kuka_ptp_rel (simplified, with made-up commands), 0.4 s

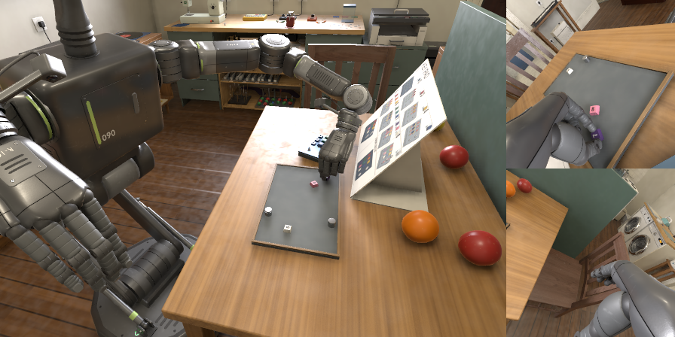R joints 103 73 -56 127 -96 98 -128, 410 -293 289, 0 0 -100, 100 0 0, 96, tips 15 -12 123, 21 106 124, 4 106 125, -13 107 122, -28 104 102. L joints 95 51 -102 68 132 -74 -92, 533 298 25, -1 0 -100, 14 99 0, 4, tips 15 -33 124, 16 -59 126, 7 -44 73, -10 -40 65, -22 -39 58. Torso joints 190. Camera 704 -387 560, -42 68 -60, 87 50 -4

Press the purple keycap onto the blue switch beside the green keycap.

R: PTP_REL {A1 0.21, A2 -0.09, A3 0.12, A4 0.01, A5 0.13, A6 0.22, A7 0.08}
L: PTP_REL {A1 4.46, A2 4.62, A3 -1.46, A4 2.29, A5 0.86, A6 -3.70, A7 -0.41}
L: GRIP(0.0)
L: SET_middle({middle_x 0.0, middle_y -0.1, middle_z -1.3})
L: SET_ring({ring_x 0.0, ring_y -0.5, ring_z -0.9})
